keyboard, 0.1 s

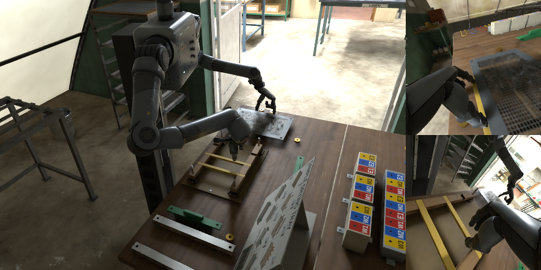R 83 796 994, 1 100 1, 2 -1 100, 26, tips 17 25 123, 25 68 125, 6 68 125, -13 40 66. L 302 864 1458, -19 90 -38, -93 -4 37, 58, tips 16 4 124, 28 -97 125, 6 -43 75, -13 -40 67. Base. Camera 893, -4 57 82, 100 6 0

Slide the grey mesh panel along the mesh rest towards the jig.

L> a1 s2
